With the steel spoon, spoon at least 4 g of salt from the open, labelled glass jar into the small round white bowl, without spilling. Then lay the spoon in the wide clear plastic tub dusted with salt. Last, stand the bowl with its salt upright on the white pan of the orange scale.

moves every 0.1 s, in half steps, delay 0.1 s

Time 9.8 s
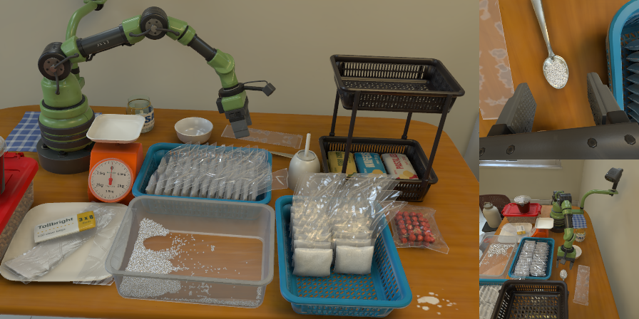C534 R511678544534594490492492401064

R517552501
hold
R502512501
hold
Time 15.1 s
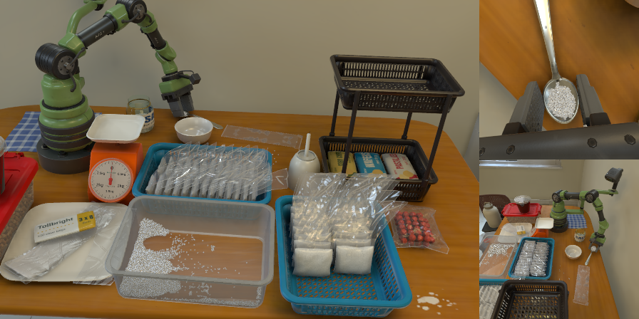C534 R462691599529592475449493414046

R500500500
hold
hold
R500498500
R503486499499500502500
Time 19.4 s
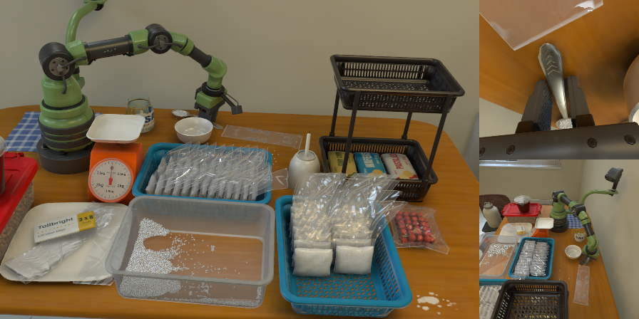C534 R480693589483598509450500413023

hold
R500500500500500500497
hold
R500500500500500500497
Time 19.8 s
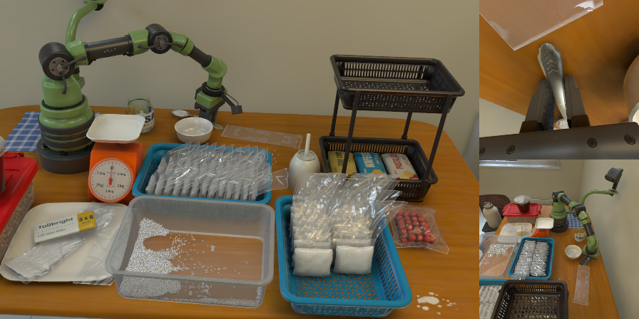C534 R480693589483598509450500413017

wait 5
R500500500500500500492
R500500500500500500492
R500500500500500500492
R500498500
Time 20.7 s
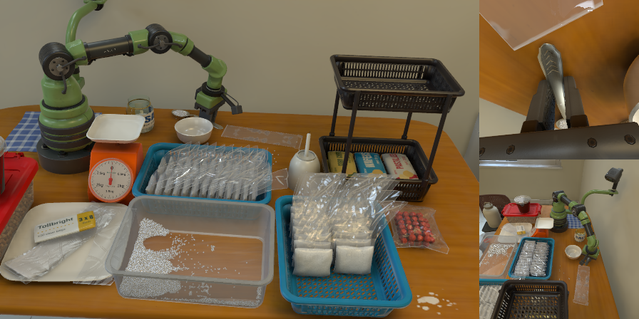C534 R480693589483598509450500413016

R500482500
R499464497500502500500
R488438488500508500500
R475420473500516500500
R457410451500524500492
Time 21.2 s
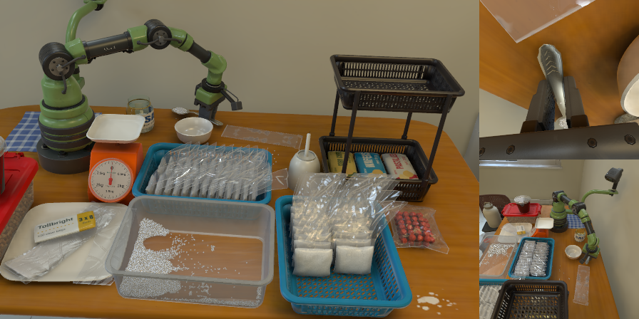C534 R480688588483598510449500414017

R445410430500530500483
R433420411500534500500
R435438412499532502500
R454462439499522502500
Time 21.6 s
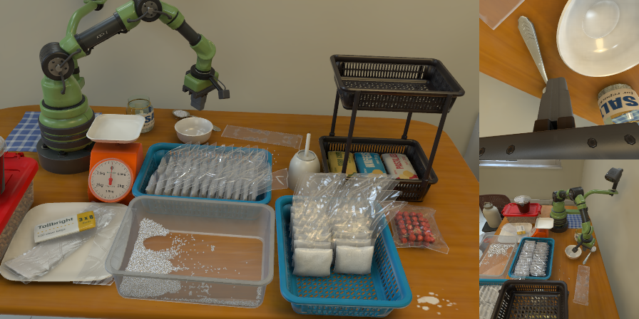C534 R472674579486598512437501422000

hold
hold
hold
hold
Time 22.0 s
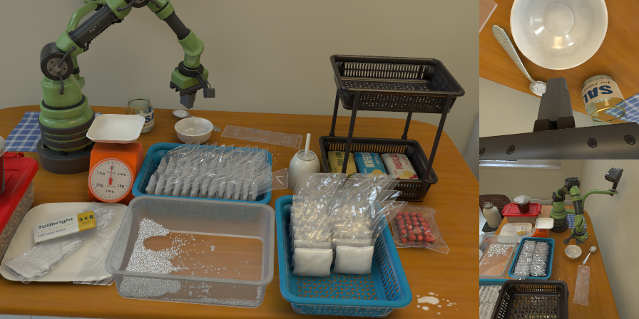C534 R467669571486598514430500429000

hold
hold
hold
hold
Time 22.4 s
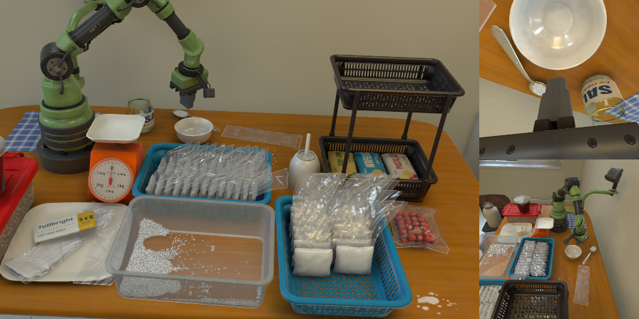C534 R466669571486598513430500429000

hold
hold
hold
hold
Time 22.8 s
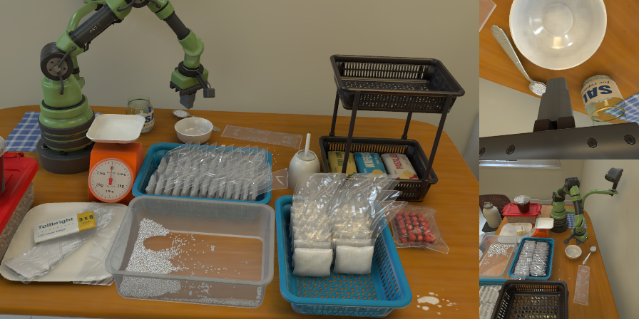C534 R466669571486598513430500429000

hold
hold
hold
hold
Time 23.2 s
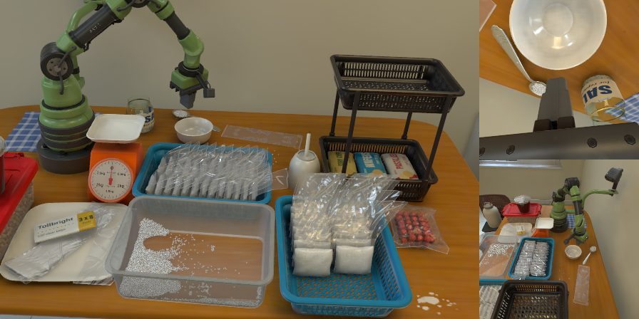C534 R466669571486598513430500429000

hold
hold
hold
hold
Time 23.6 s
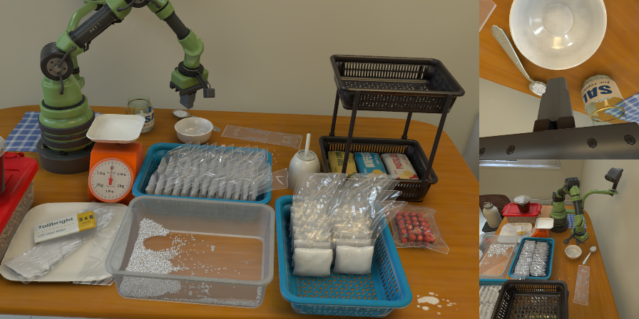C534 R466669571486598513430500429000

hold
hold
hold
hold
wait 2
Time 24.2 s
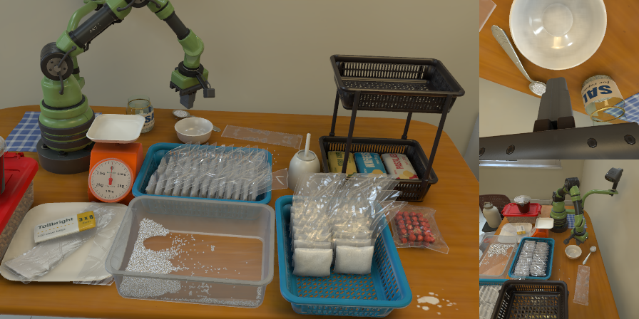C534 R466669571486598513430500429000

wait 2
R502500501500500500539
R515504509500496500500
R529510523500492500500
R545526545500484500500
R553544567500480500500
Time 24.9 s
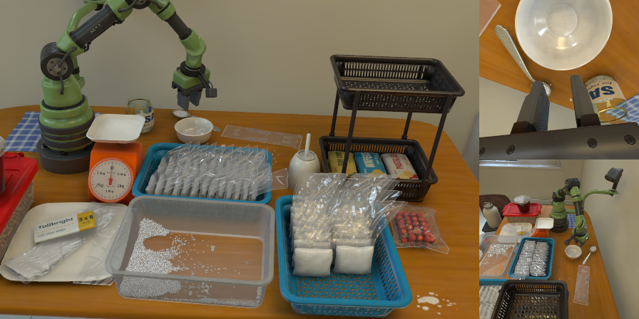C534 R468670572486598513431500427039

R552564573500480500500
R544576567501482498500
R528574544501488498500
R515560525
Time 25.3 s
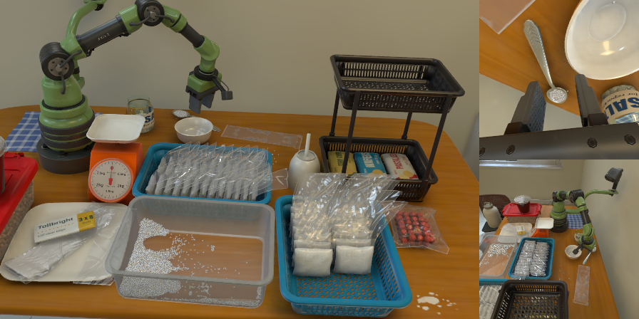C534 R476678583484598511439499421039

R507538510
R503520504
hold
hold
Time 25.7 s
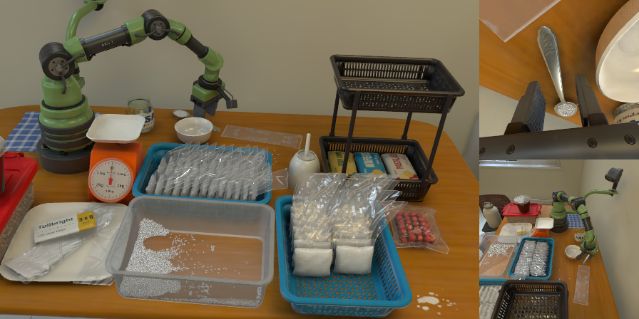C534 R478686586484598511442500419039

hold
R505514498500500500497
R508528497500500500496
R510538498
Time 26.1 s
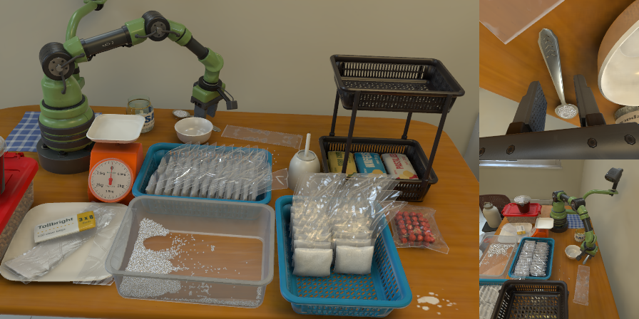C534 R479687586485598511442500419035

R507536499500500500497
R503524499
R501512498500500500497
hold
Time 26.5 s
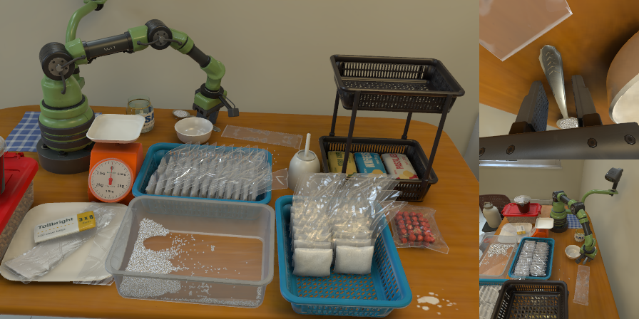C534 R480693586484598511442500419029

R500502500500500500497
hold
R500500500500500500497
R500500500
